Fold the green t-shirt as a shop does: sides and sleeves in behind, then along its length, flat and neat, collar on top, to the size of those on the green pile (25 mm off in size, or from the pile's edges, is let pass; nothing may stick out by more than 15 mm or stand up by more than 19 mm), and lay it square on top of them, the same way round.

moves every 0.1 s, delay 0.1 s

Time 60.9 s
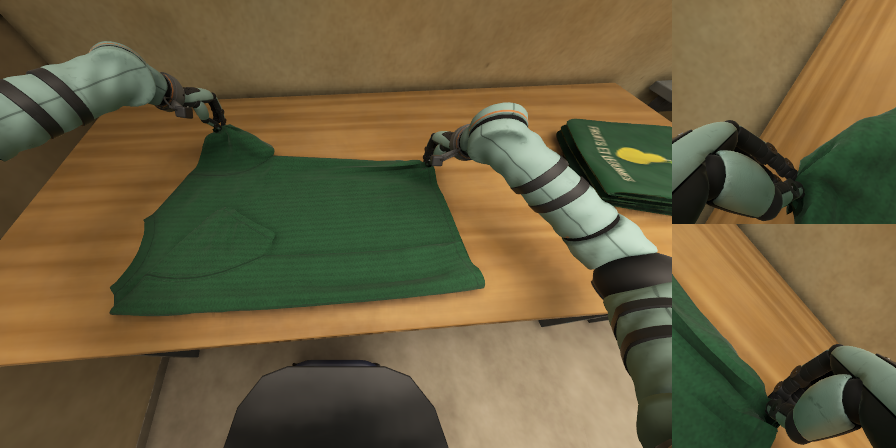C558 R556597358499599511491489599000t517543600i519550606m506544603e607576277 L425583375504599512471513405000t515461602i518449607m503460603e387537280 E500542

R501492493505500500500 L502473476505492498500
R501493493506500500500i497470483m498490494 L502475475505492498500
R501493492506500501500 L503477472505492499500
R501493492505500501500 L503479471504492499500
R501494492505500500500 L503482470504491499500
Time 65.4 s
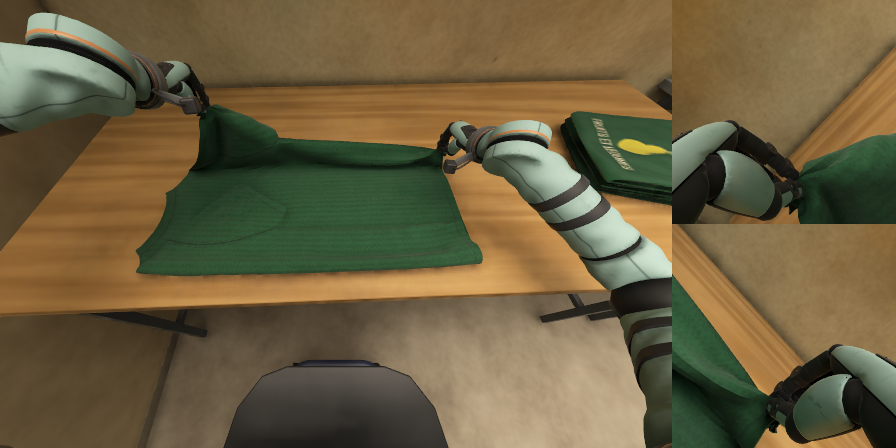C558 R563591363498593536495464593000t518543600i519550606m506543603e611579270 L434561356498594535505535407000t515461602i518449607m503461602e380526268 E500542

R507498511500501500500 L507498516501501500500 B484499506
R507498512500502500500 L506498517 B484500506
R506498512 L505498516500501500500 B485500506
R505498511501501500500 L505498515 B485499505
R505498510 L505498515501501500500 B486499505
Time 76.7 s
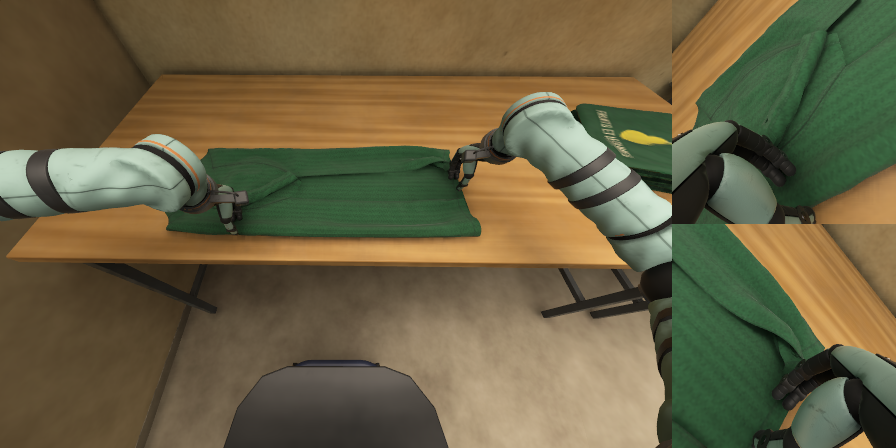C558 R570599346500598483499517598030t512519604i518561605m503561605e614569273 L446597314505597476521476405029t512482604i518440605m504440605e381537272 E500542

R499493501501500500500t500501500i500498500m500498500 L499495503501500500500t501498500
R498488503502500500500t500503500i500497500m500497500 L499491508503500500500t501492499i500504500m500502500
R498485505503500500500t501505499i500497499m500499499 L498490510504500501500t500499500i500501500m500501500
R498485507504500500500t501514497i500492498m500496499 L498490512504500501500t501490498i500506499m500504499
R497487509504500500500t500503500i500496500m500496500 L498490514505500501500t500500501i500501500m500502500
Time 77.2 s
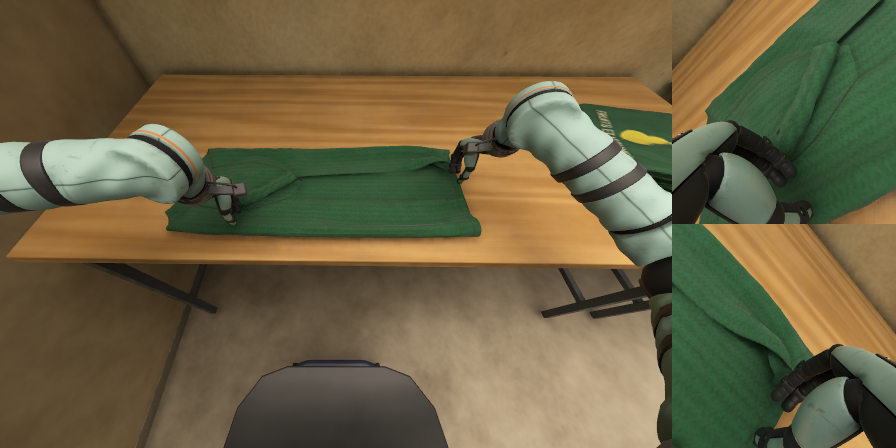C558 R569595349500599486499514599024t513522604i518557605m503559605e613568274 L446594318504598480521480404023t513478604i518442605m504441605e381536272 E500542

R496490511504500500500t500507498i500495499m500497499 L498491515506500501500t500498500i500503500m500504500
R496493514503500500500t500496502i500502501m500500501 L498494517505501501500t499500500i500501500m500501500
R496496517503500500500t500498500i500501500m500500501 L498498519504501501500t501489497i500508498m500504499
R495497519503500500500t501507498i500494499m500497500 L498499521504501500500t500500501i500501500m500502500
R496497520503500500500t500500501i500499500m500498500 L498499522504501500500t500499500m500501500
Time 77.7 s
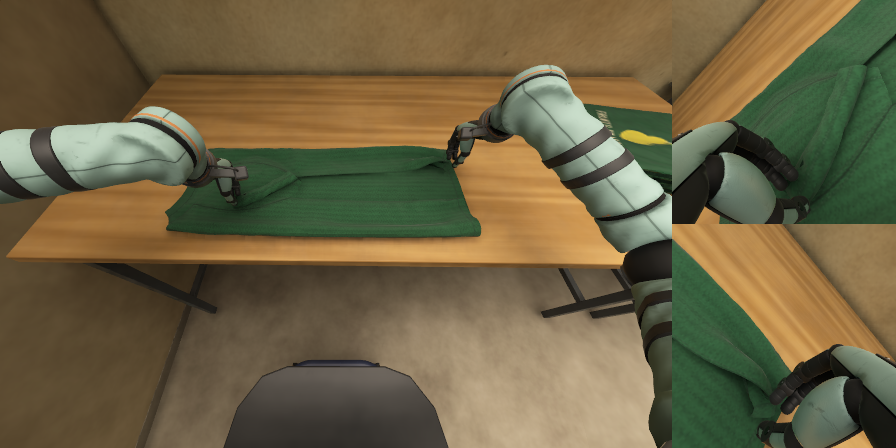C558 R567591357500600492499508600017t513526604i518554605m503556605e609567279 L444592328502599488521488403011t513471603i518448604m504445604e382537274 E500542

R496497521503500500500t500501500 L498500522504501501500t501489496i500506498m500504499
R495497521503500500500t501510497i500494498m500495498 L499500522504501501500t500500501i500502501m500503501
R495498519503500500500t500498500i500500501m500499500 L499499521504501501500t500497499i500502500m500501500
R495500517503500500500t500508498i500496499m500497499 L500500519504501500500t499507503i500496502m500500501
R495505514503500500500t499494502i500503501m500500501 L501503518504501500500i500499501m500501500
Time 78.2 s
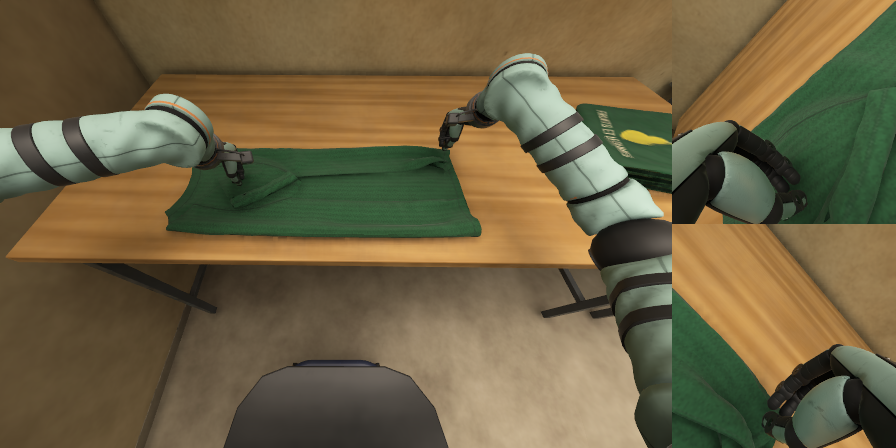C558 R565591369500600496499504600006t514532603i518549604m503552604e602568285 L443592341501600495519495402007t513468603i518450605m504448605e385540277 E500542

R495510511504500499500t500503499i500498499m500499500 L502506516504500501500e508506508
R496513506t501511496i499492498m500496499 L501509511503500501500t500501500i500501500m500501500
R498512500t500499500i500501500m501500500 L502511505502500500500
R499511497t500504499i500498499m500498499 L502512500
R500509497t499491503i501505502m500502501 L502510497501500500500
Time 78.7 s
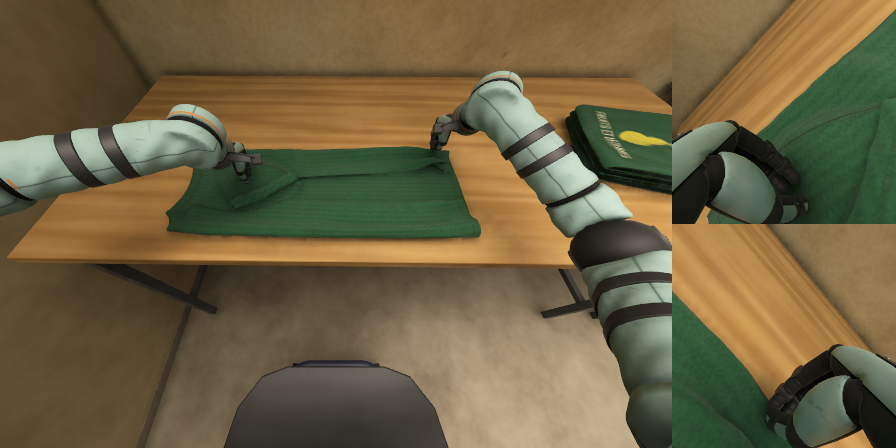C558 R562598373501600500499500600000t513536602i517547604m504550604e598571287 L444598348500600499518499402010t513472604i518449605m504449605e388544280 E500542

R501505495 L503505494
R501501492 L504501492
R501499490 L505499489
R501499489 L505498488
R501498488 L506498487
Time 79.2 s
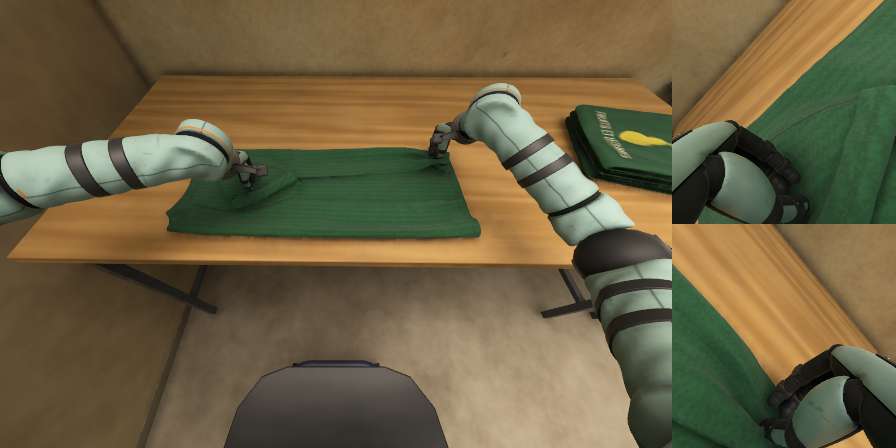C558 R563601370501600500499500600010t512528604i518551605m503551605e600573284 L446601344500600500518500402010t513472604i518449605m504449605e388545280 E500542

R501498487 L507498486
R501499485 L507498485
R501499485 L508499484
R501499485 L508499483
R500499485500500501500 L508498483
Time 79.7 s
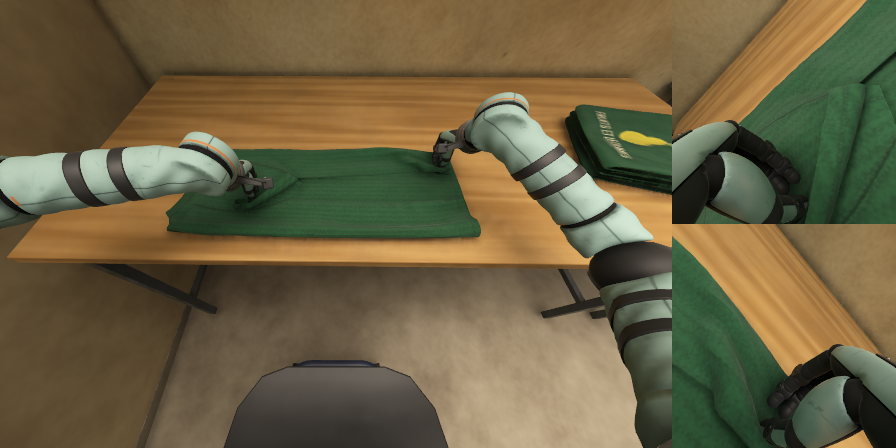C558 R564601363501600500499500600010t513528604i518551606m503551605e604574280 L450601337500600500518500402010t513472604i518449605m504449605e387545280 E500542

R501499485 L508498484
R501498486 L508499485
R501499486 L507499485
R501499487 L507498485
R501499487 L506498486
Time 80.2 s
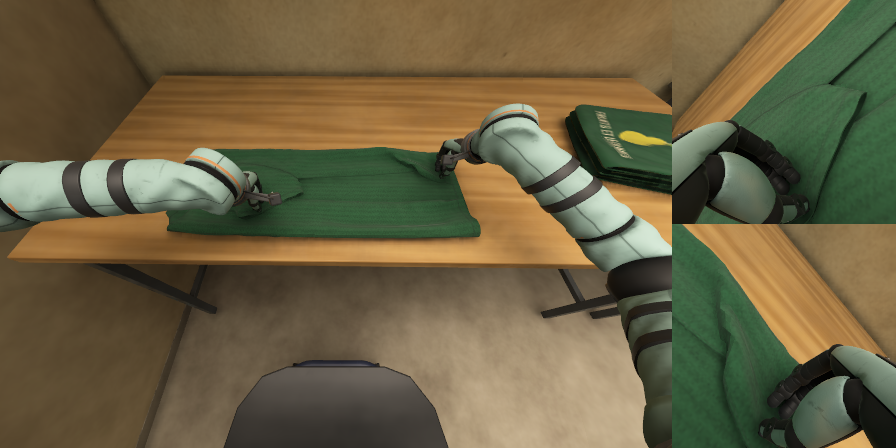C558 R564601356500600500499500600010t513528604i518551606m503551605e609575275 L454600329500600500518500402010t513472604i518449605m504449605e388545281 E500542

R501498488 L505499488
R501498490 L505499489
R500499492 L504498491
L503498495
R500498498
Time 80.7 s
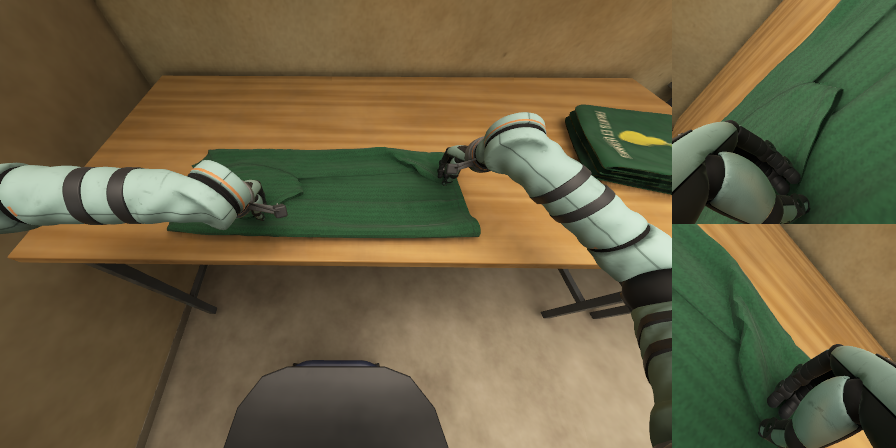C558 R564601351500600500499500600010t512528604i518551606m503551605e612574272 L457600323500600500518500402010t513472604i518449605m504449605e389545282 E500542

hold
hold
R502499499 L499490499500502500500t500501500m500499500
R505499500 L498482499500505500500t500502500i500499500m500498500
R506498500 L497480500500507500500
R507498500 L495481501500508500500t500503500i500497500m500498500
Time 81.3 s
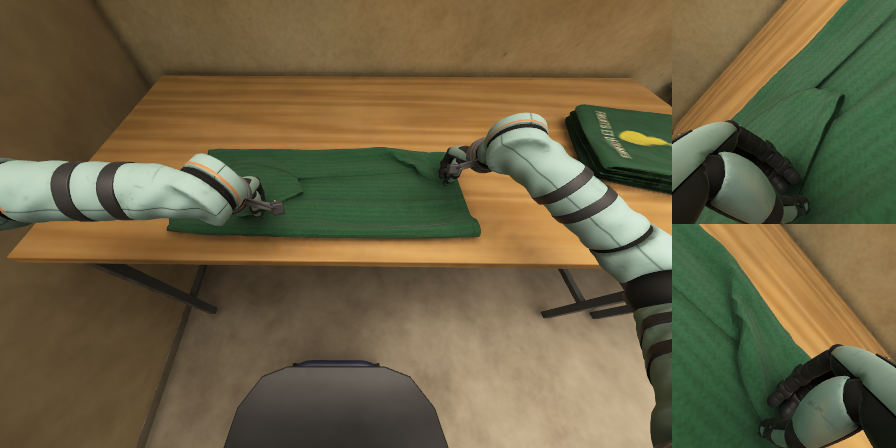C558 R566601351500600500499500600010t512528604i518551606m503551605e613574271 L457597323500600500515500401011t513473604i518449605m504448605e388543281 E500542

R507499500 L493484502500508500500m500498500
R507499500 L492486503500509500500t500503500i500497500m500498500
R507499501 L489488504500510500500m500498500
R507499501 L487488505500511499500t500502500i500497500m500497500
R506499500 L484489506500511499500t500503500i500497500m500497500
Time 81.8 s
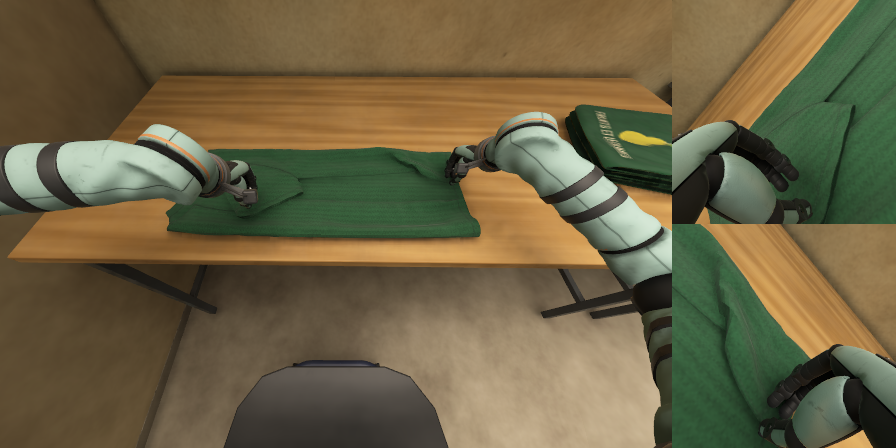C558 R570602352500600500499500600010t512528604i518551606m503551605e614574270 L453589325500600500498500400018t512476604i518445605m504445605e382538275 E500542

R505498499t500499500 L482490507500511500500
R504493499500498500500 L481491507500511500500t500504500i500497500m500497500
R502488499500496500500t500498500i499502499m500502500 L479492508500510500500
R501485499500495500500i500502500 L478493509500510500500t500503500i500497500m500497500
R501483499500494500500t500498500i500502500m500502500 L477494510500510500500
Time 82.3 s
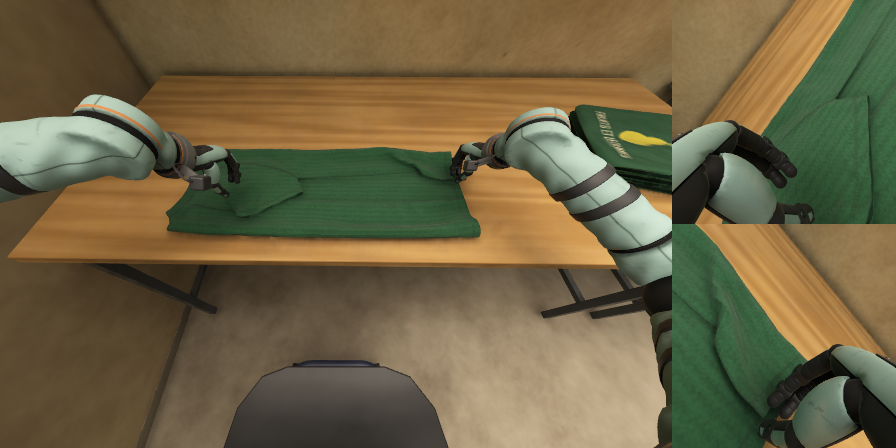C558 R572599352500600500496500600012t512527604i518551605m503551605e615572269 L443584329500600499477500403026t512480604i518441605m504441605e376535264 E500542

R501481499500493500500 L477495510501509500500t500503500i500497500m500497500
R501482499500493500500t500498500i500501500m500502500 L478497509501508500500
R501484499500494500500i500501500m500501500 L481498508501508500500t501503500i500498500m500497500
R501486499500495500500 L484498506500506500500
R501492499 L490498503500503501500i500499500m500499500
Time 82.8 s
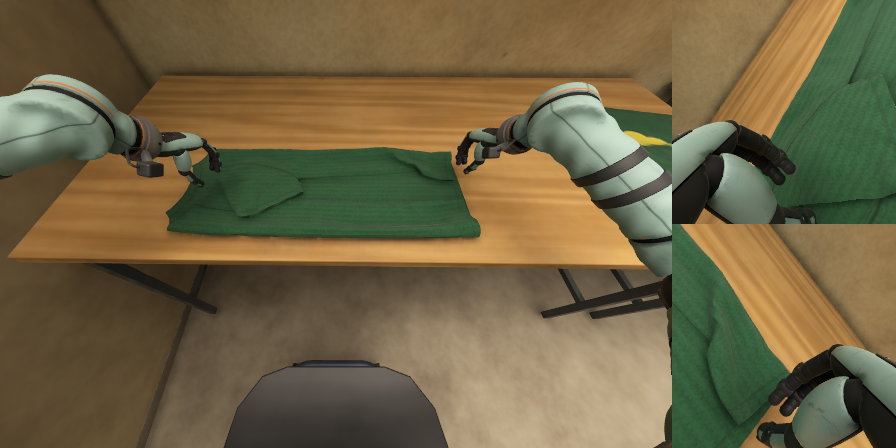C558 R573591352500600500484500599017t512525604i518554605m503554605e617567270 L431583335501600500461500408033t512483604i518438605m503438605e373534258 E500542

hold
L500499499500500500500
R500498499
R500498499
R499498500i500499500
R492499505501499500500i500499500
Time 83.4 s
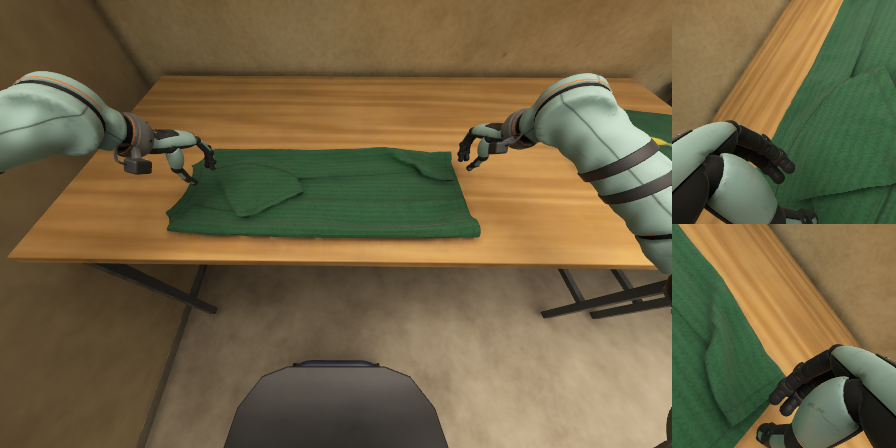C558 R573589352500600500482500598017t512524604i518554605m503554605e617566270 L429583336500600500459500409035t513485604i518437605m503437605e372534257 E500542

R484499511501498500500
R477499515500498500500t501505499i500497499m500499500
R473499518500497500500t500502500i500499500m500498500
R469499519500497500500t501504499i500497499m500499499
R467500518500497500500t501510497i499493498m500497499 L500498499
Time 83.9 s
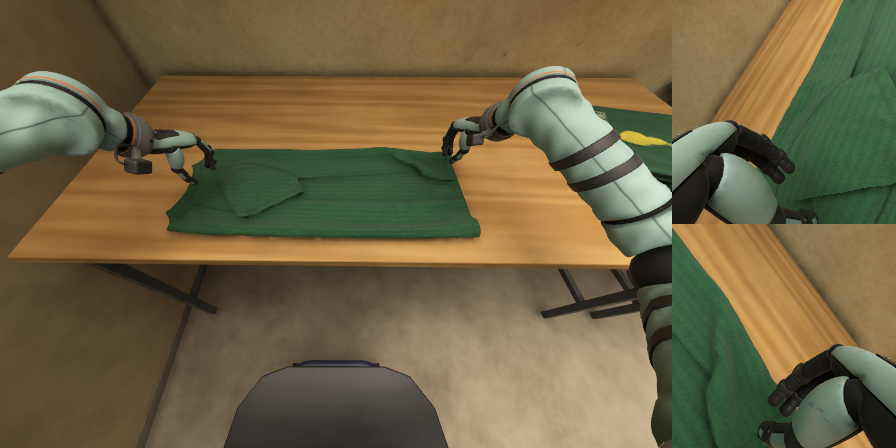C558 R563589359500600500478500598013t513527604i518552605m503553605e610568278 L429583336500600500459500409035t513485604i518437605m503437605e372534257 E500542

R466501517501496500500t500499500i499500500m500500501
R464502517501496500500t501507498i500496499m500497500
R462504516501495500500t502514495i500491497m500494498
R461507515501495500500t500498501i500501501m500499500
R468510510501495500500t500503499i500498499m500498499
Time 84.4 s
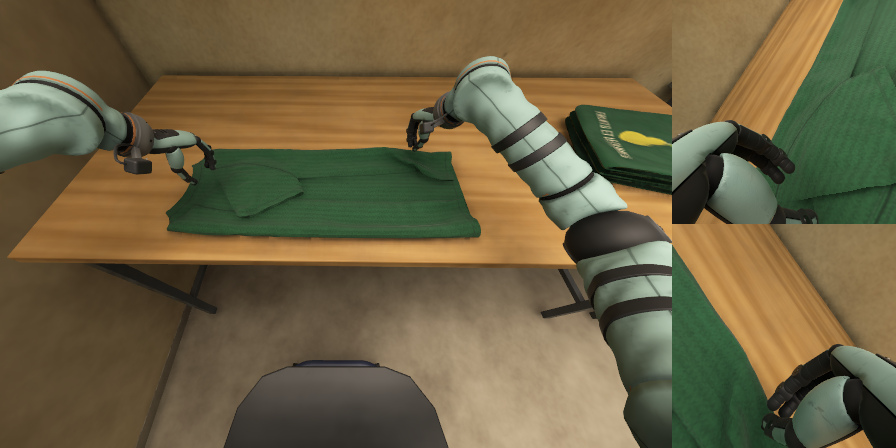C558 R544591369500600499471501596000t514535602i517546603m503550604e594569290 L429583336500600500459500409035t513485604i518437605m503437605e372534257 E500542

R477513505501495500500t499491504i500505502m500503502
R487517500t499493502m500502501
R494519497
R498512495
R500503492t500499500i500501500
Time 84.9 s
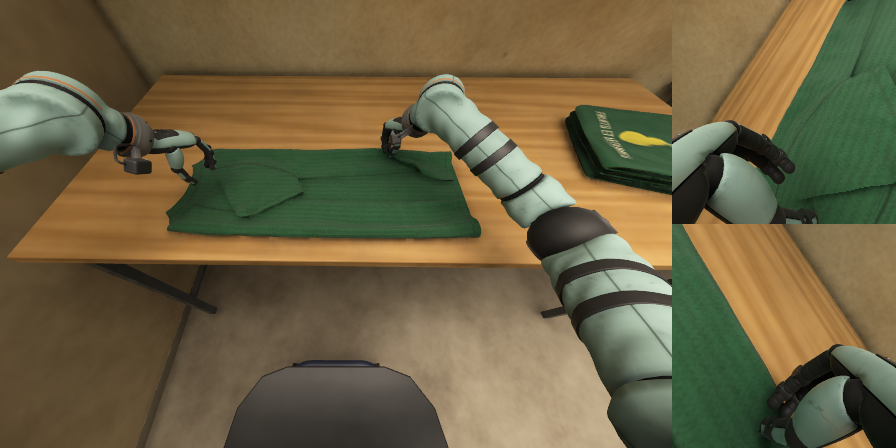C558 R532600372501600500465500594009t513529604i518550605m503551605e585572293 L429583336500600500459500409035t513485604i518437605m503437605e372534257 E500542

R500499490
R499499488
R499499487
R499498486
R499498486
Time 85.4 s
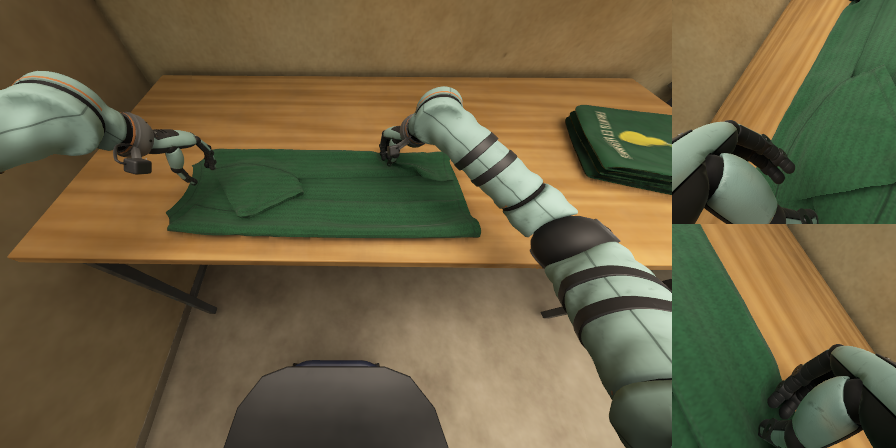C558 R532601367501600501465500594011t513528604i518551605m503551605e588575291 L429583336500600500459500409035t513485604i518437605m503437605e372534257 E500542

R499499486 L501498499500501500500
R499499487 L501498500500503500500
R499499488e501506497 L500499501500506500500i500499500
R499499490 L500499501500508500500
R499497491 L500499501500509500500t500501500m500499500
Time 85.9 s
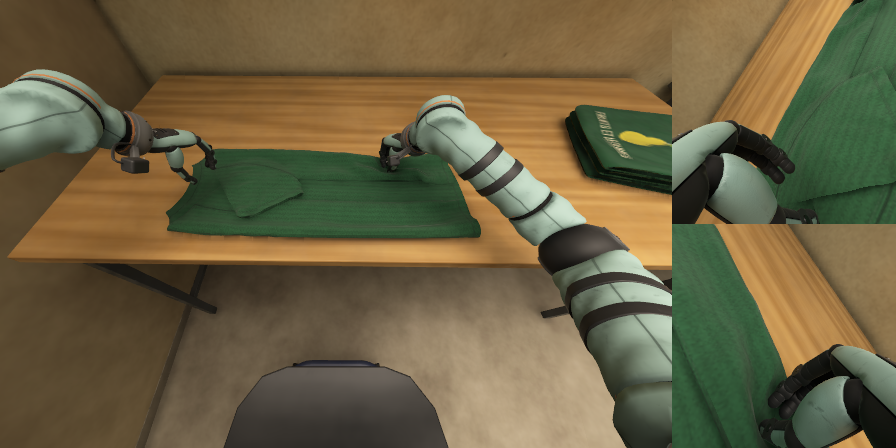C558 R531601360501600501465499594011t513528604i518551605m503551605e591577288 L428583336500600500454500411035t513485604i518437605m503437605e372534257 E500542

R499490492499497500500t500499501 L500498501501510500500e501501503
R498484493499494500500t500498501i500501500m500501500 L500498501501511500500
R497480492500492500500 L499499502500512500500t500501500
R495479490500490501500t500498500i500503500m500502500 L499499502500512500500t500501500i500499500m500499500
R493483487500489501500m500502500 L500499502500513500500
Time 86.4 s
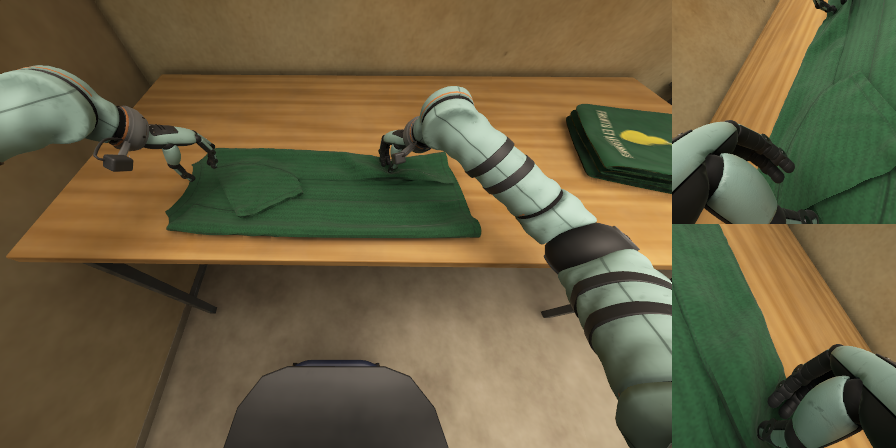C558 R529596356501600500458500591013t512526605i518552605m503552605e593574288 L428583337500600500437500422037t513485604i518436605m503436605e373535258 E500542

R491486485500489500500 L500499502500514500500t500501500
R488488484500489500500t500497500i500503500m500503500 L500499503500514500500i500499500
R484488482500489500500t500498500i500501500m500502500 L499499503500514500500t500501500i500499500m500499500
R480489479500488500500t500495500i500504500m500504500 L499499502500514500500t500501500
R478490478499488500500t501498500i500501500m500502500 L499499502500513501500t500501500i500499500
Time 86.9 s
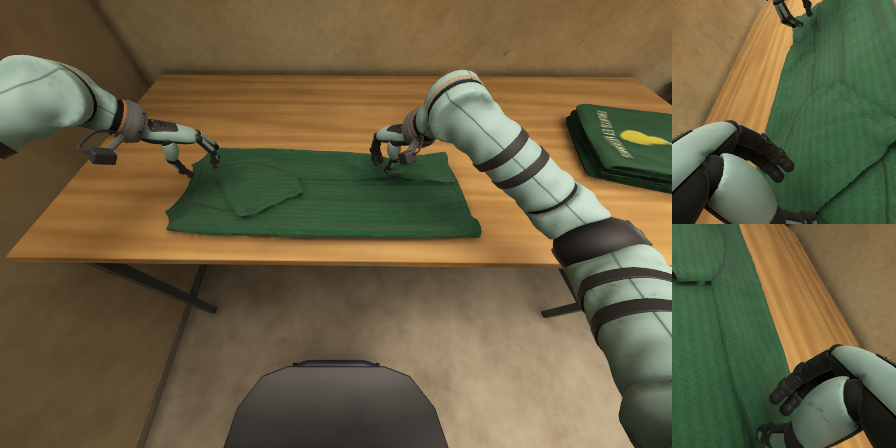C558 R523588348500600501440500580019t512524605i518555605m503555605e593572289 L427583339501600500419500441039t513486604i518435605m503435605e374538262 E500542

R475490477499488500500t501495500i500505500m500505500 L500499502501513501500t500501500
R472491475500487500500t500499500i500502500m500501500 L500499502501514500500t500501500i500499500m500499500
R469492474500487501500t500495500i500506500m500505500 L500499502500513500500t500501500
R468493474499488501500t500499500i500501500m500501500 L500499502500512500500t500501500i500499500
R467494473499489500500t500494500i500505500m500506500e478502508 L499498502500512500500
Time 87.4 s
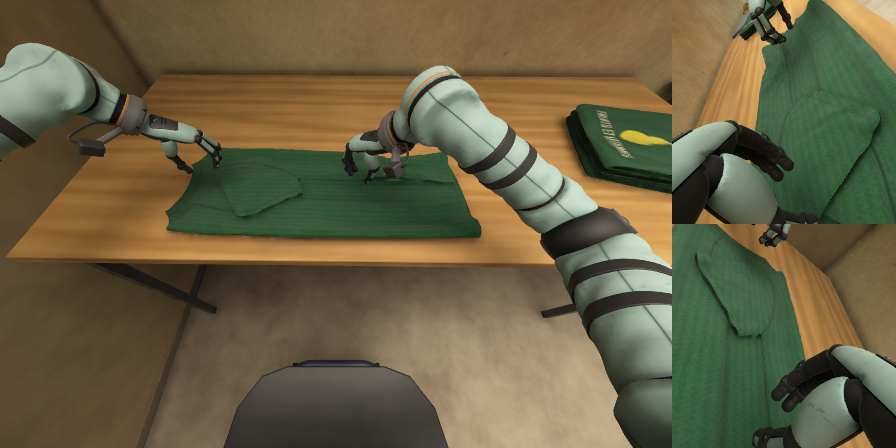C558 R509584335500600501423500563027t513520605i518560605m503559605e588570292 L427583341500600500407500464041t513487604i518434605m503433605e377542267 E500542

R467496473500490500500t500498500i500501500m500501500 L500498502500512500500t500501500i500499500m500499500
R467496474500490501500t500494500i500505500m500505500 L500499502500511501500
R469497476500491501500t500499500i500501500m500501500 L500499501500509501500t500501500
R473498479500492500500t500496500i500504500m500505500 L501498501500508500500
R477498482500493500500i500503500 L500498500500507500500
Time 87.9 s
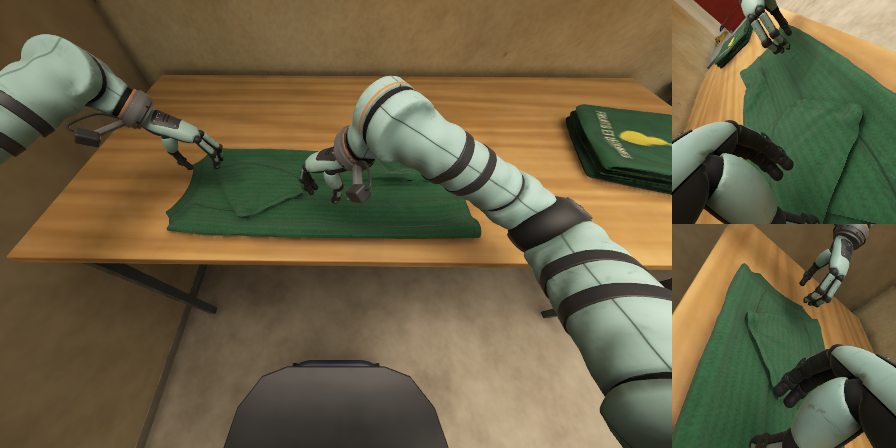C558 R490583321500600500412500547038t512514605i518565606m503565605e576570297 L426584343500600500401500484043t512488604i518433605m503433605e381544272 E500542

R487498489
L501498499
R501498499
hold
hold
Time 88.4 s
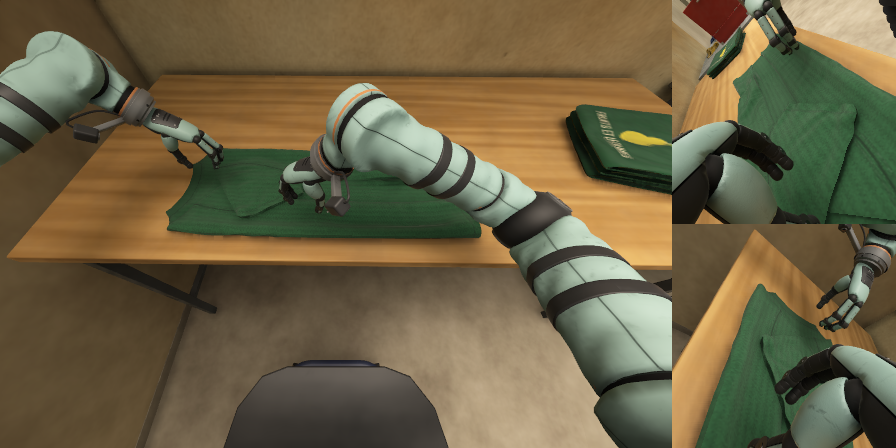C558 R484583316500600500409500542043t512512605i518567605m503568605e571569298 L426584343500600500400500490043t512489604i518433605m503432605e382545274 E500542

hold
B503502500
B514508500
B527516499
B538522499
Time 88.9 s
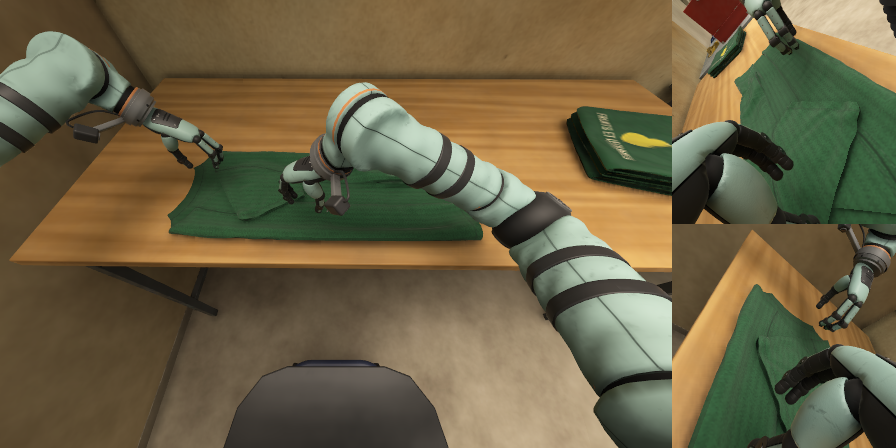C557 R483582317500600501409499542043t512512605i518567605m503568605e571570299 L426583344500600500400500490043t512489604i518433605m503432605e382545275 E500542

R497502504 B543525499
B542525499
B534521499
B522514499
B509505500
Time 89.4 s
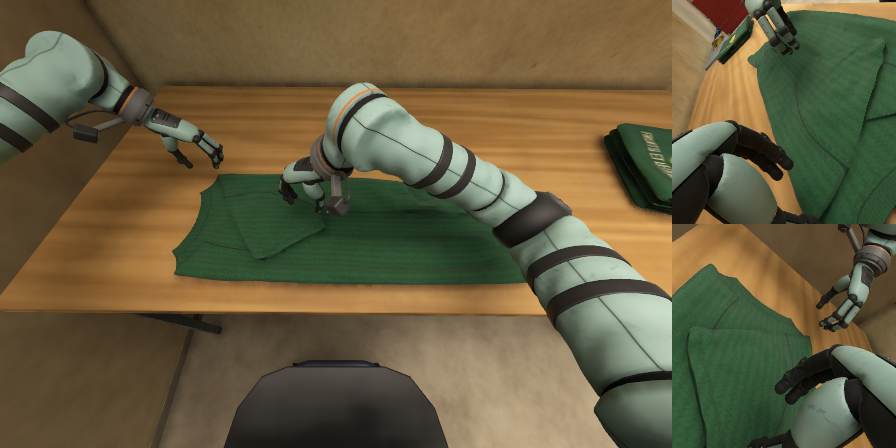C558 R484583315500600500409501542043t512512605i518567605m503568605e573569295 L427584342501600499400501490043t512489604i518433605m503432605e384544271 E500542

hold
hold
hold
hold
hold
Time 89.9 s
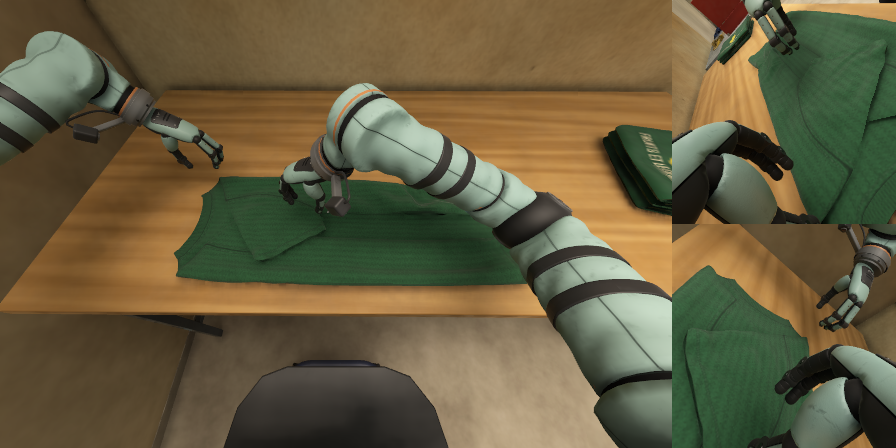C558 R484583316500600500409500542043t512512605i518567605m503568605e571569298 L426584343500600500400500490043t512489604i518433605m503432605e382545275 E500542

hold
hold
hold
hold
R491499496500498500500 L502501500
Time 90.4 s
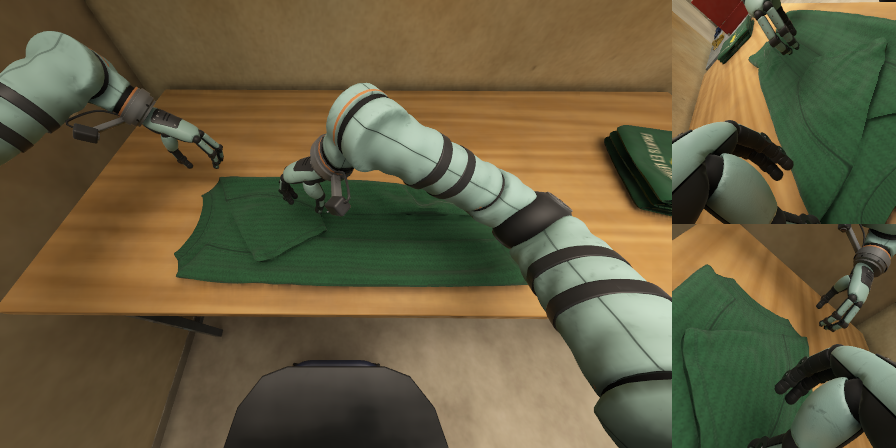C558 R484583316500600500409500542043t512512605i518567605m503568605e571569298 L426584343500600500400500490043t512489604i518433605m503432605e382545274 E500542

R482499491500496500500 L503502501500501500500
R476498488500495500500 L502503501500502500500
R472498487500494500500 L503503501
R470500486500493501500 L504504501500501500500
R468500486500493501500 L504505501501502500500
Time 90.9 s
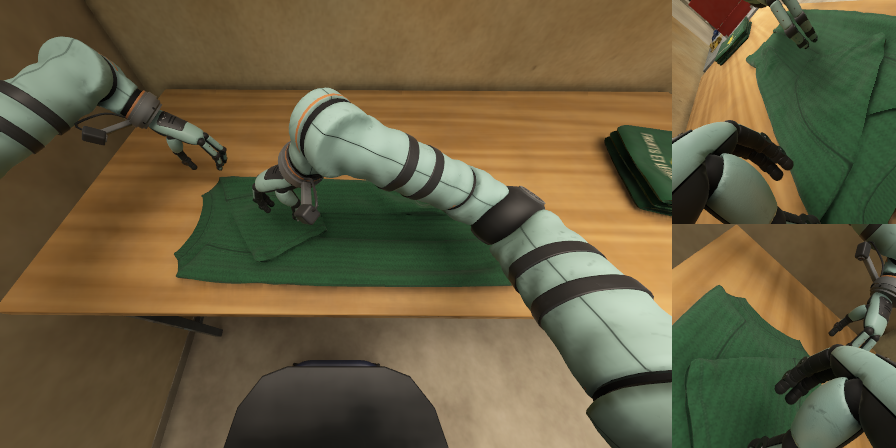C558 R472583311501600500406501534043t512512605i518567605m503568605e562568299 L427586344500600499400500492043t512489604i518433605m503432605e383546275 E500542

R467501486500493500500e468503498 L504506501501502500500
R466501485500492500500e468502497 L504506501500502501500
R466502485500492501500e472494499 L504506500500502501500
R467503485501492501500e474491498 L503506500500502500500
R468503486501492501500e472495495 L503506500500502500500
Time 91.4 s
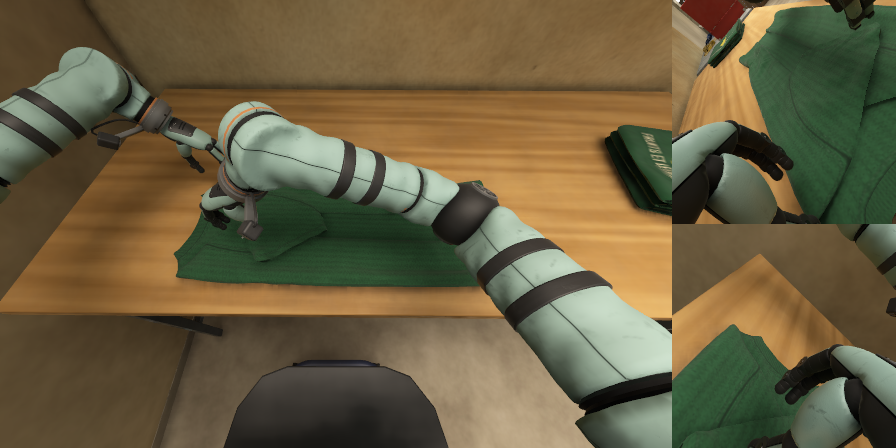C558 R453584303501600500402501519044t512512605i518567605m503568605e546567299 L429590345500600500400500496043t512489604i518433605m503432605e385548277 E500542

R469504487500492501500 L503507500500502500500
R471507488500492501500 L502507500
R473509489500493501500 L502506500
R476513490500494501500 L502505499
R479516490500495500500e483497494 L502504499
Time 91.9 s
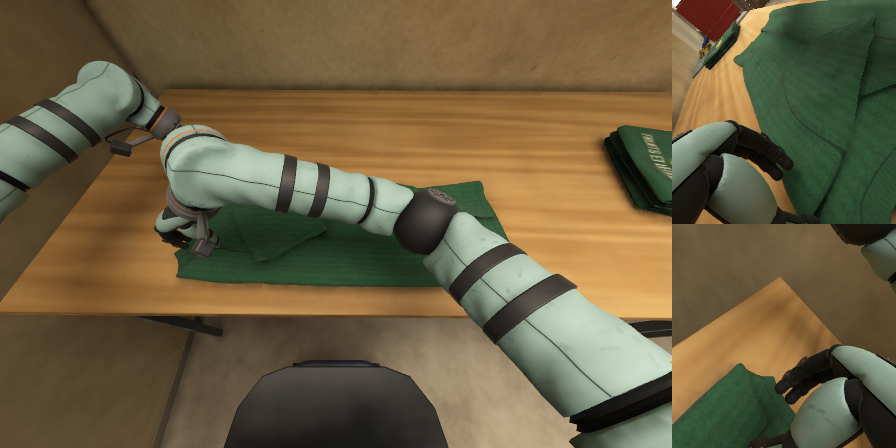C558 R436589297500600499400500505044t512512605i518567605m503568605e531566295 L430595346500600499400500499043t512489604i518433605m503432605e387551278 E500542

R483516492501496500500e488492497 L502503499
R487514494501497501500e490493497 L501503499
R493507497500498501500e495497498 L501501498
R499501498
hold
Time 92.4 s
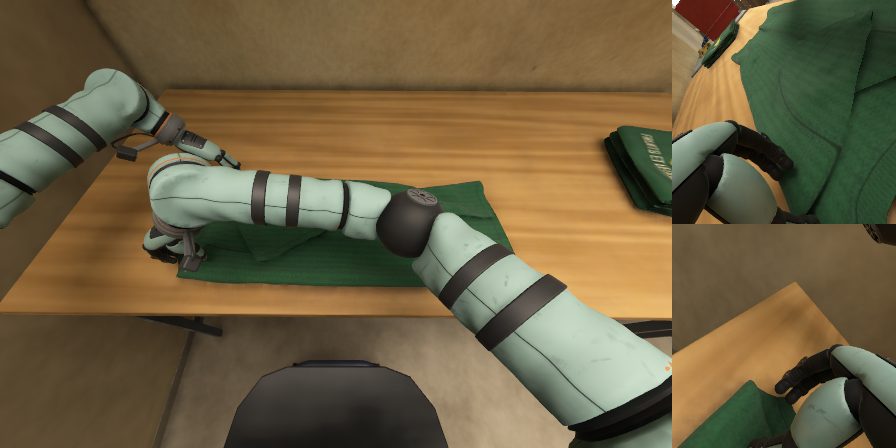C558 R429597294500600500400500499044t512512605i518567605m503568605e524563292 L430597346500600500400500498043t512489604i518433605m503432605e387552279 E500542

hold
R501498499 L501498499
hold
hold
L502498499
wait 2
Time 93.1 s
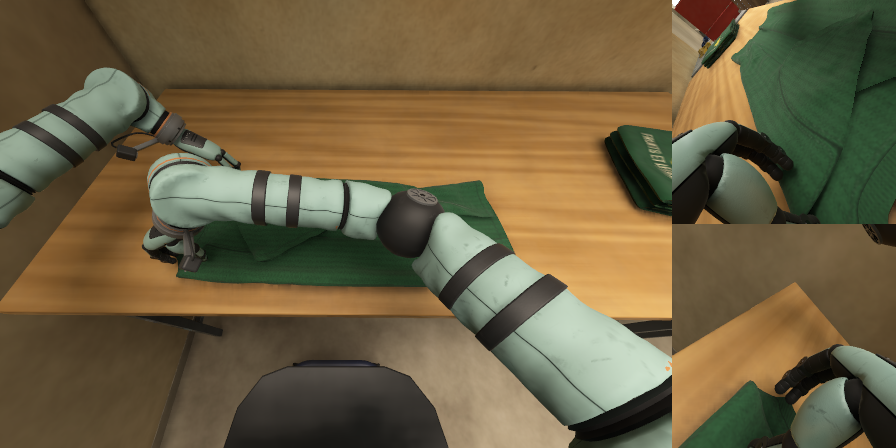C558 R429597294500600500400500499044t512512605i518567605m503568605e524563292 L430597346500600500400500498043t512489604i518433605m503432605e387552279 E500542

hold
R501500498 L501500498
R502503498e501497501 L501502498
R501505498e501495502 L501504499
R501505498e501497501 L501505499
R501506498e501499501 L501506499
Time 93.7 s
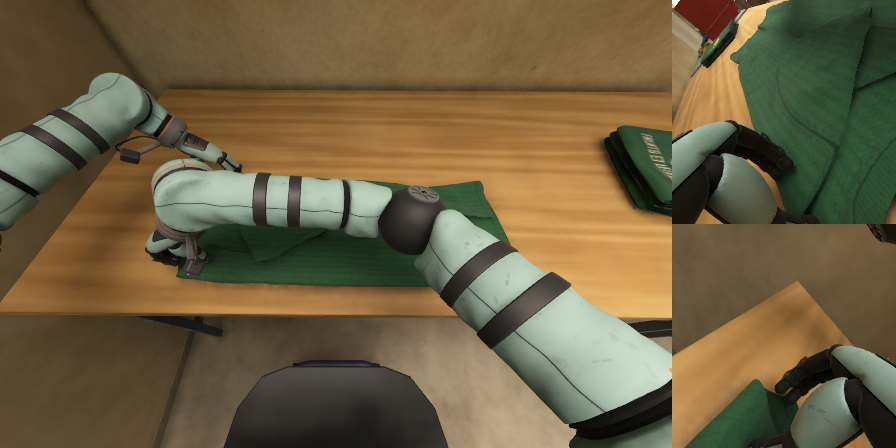C558 R429599294500600500400500499044t512512605i518567605m503568605e525562293 L430599346500600499400500498043t512489604i518433605m503432605e387553279 E500542

R501506499e500498501 L501505499
R501505499e500498501 L501504499
R502503498e500497500 L501503499
R502501498e500499500
Rt501501500i500498500m500497500 Lt500498500i500501500m500502500
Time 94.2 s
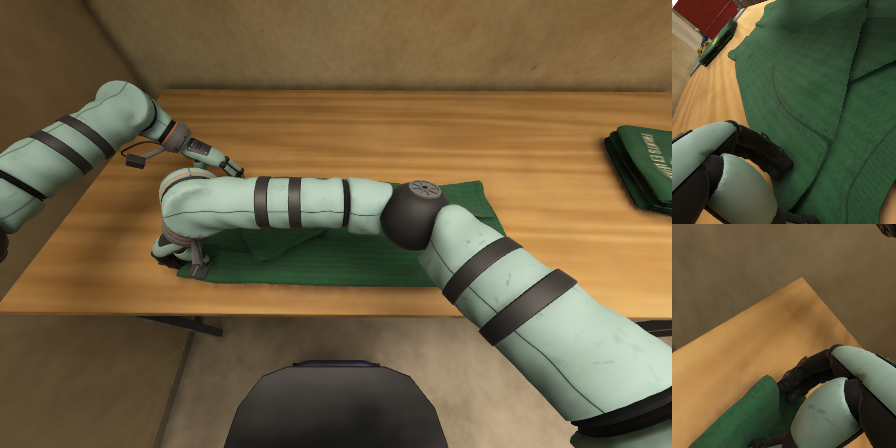C558 R429602294500600500400500499043t512512605i518567605m503568605e525561294 L430602346500600500400500498043t512489604i518433605m503433605e387555279 E500542

Rt501506499i500496499m500498499 L502501499t501493500i500504500
R502500499t502512498i500493499m500496499 L502501499t501486498i500509499m500504500
R503500499t502520496i500489498m500494499 L502501499t502479495i499514497m500507499
Rt502522495i500487498m501493499 L502501499t501480495i499515497m500508499
R502500499t502518495i499489498m501493499 L502500499t501485496i500512497m500508499
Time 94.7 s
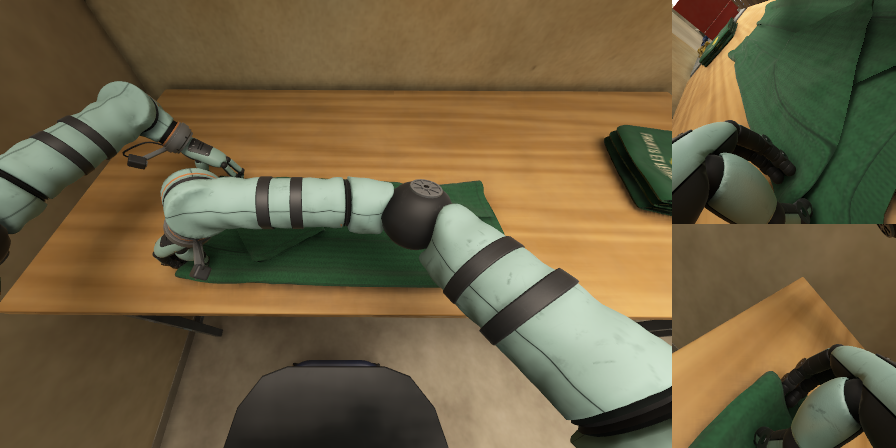C558 R429602294500600500400500499024t513524603i518558604m503563604e525560294 L431602346500600500400500498019t514473602i517443604m503438604e387555279 E500542

R502499499t501512497i499491498m500493499 Li500508499m500506500
R503498499t500505499m500494499 L502499499t500496499m500504500
R503498499 L503499498t500497500m500503501
R503498499t500501501i500497500m500497500 Lt500499501m500503501
R503498499m500498500 L502500499t500498500m500503500
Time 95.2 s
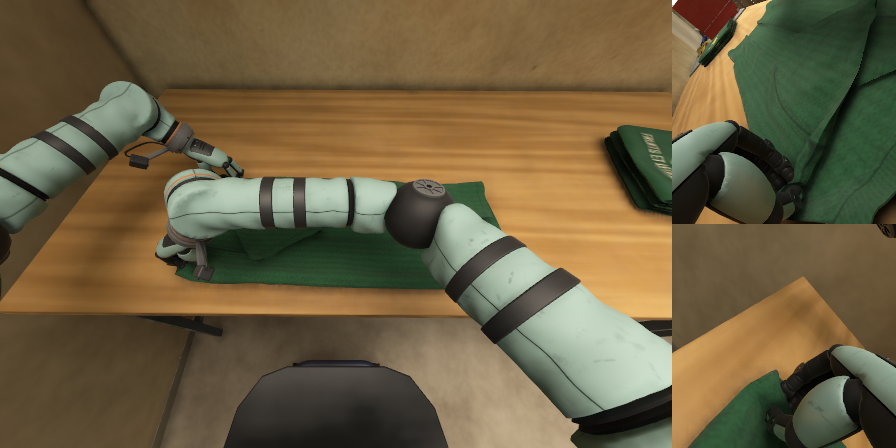C558 R430602293500600500400500499003t514537600i517550603m504554603e527561295 L432602346500600500400500499004t514465601i517450603m503446604e388555279 E500542

R503499499t500503499i500495499m500497500 L502500499t500497500i500504500m500503500
R503499499t500506498i500493498m500496500 L502500499t500495499i500505499m500503500
Rt500507498i500492498 L503500499t501490496i500508497m500504499
R503499500t500508497i500491497m500497499 Lt501488496i500509497m500505499
Rt501510496i500490497m500496499 L502500499t501488495m500505499
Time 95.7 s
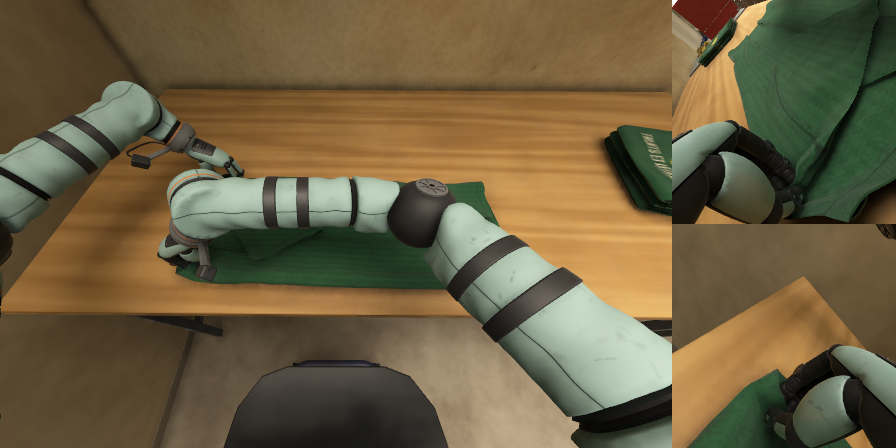C558 R431602293500600500400500499000t514537601i517550604m504551604e528561295 L433602346500600500400500499001t513465602i518452603m503450604e388555279 E500542

R503498499t501511496 L503500499i499509497
R503498499i500489496m500496499 Lt502487495i499510497m500504499
R503499499t500512495i500488496m500496499 L503500499i499511496
R503499499m500496499 Lt502486494m501504499
R503499499 L502500499t502485494i499511496m501505499
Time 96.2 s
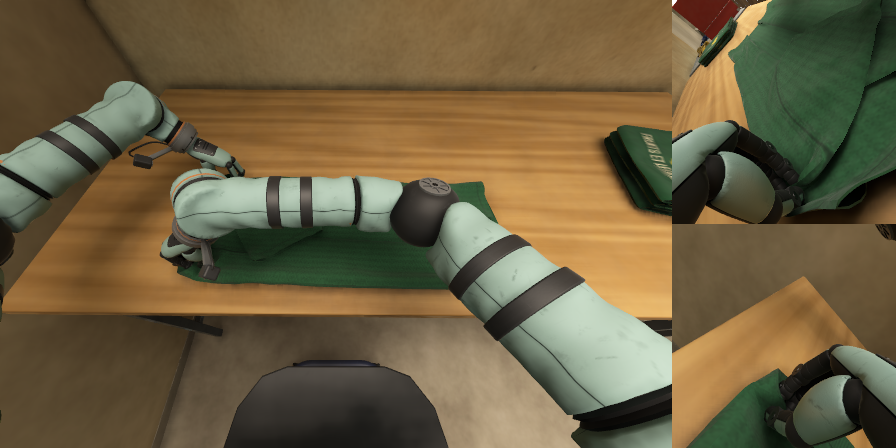C558 R432602293500600500400500499000t515538602i518550605m503548603e529561296 L434602346500600500400500498000t513465602i518452604m503452604e388555280 E500542

Rt500512494i499487495m500497499
Li499512495
Rt500513494 Lt502484493m500505498
Li500513495
hold
Rm501497499 L501500499
Ri499486495
Lt502483493
Rm500497499
hold
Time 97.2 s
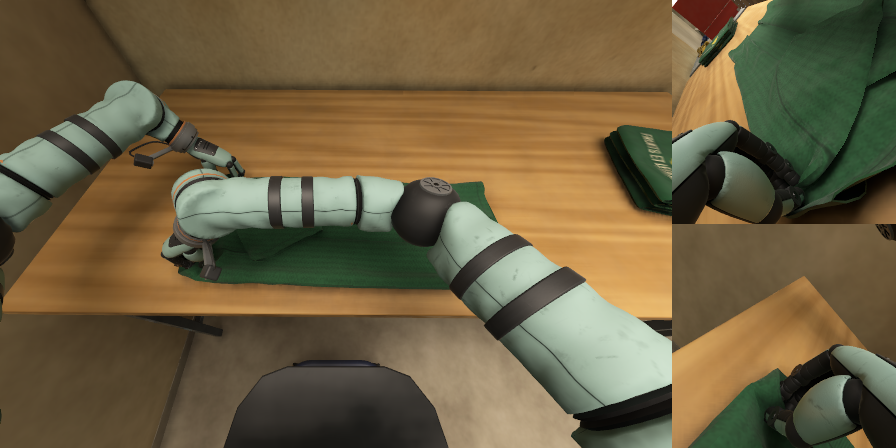C558 R433602293500600500400500499000t515538602i519549605m504546603e529561296 L434602346500600500400500498000t513465603i517453605m504453604e388555280 E500542

Rt501514494 Lm500505498
hold
Rm500497499 Li499514494
Ri498486494
R502496500500500501500 L502497499500500501500m500506497
R504491500500500502500t501514493 L504492499501500503500
R506487499500500503500 L507486499501500505500
R508484499500500504500 L509482498500500505500
R509483498500500505500 L510481498500500506500
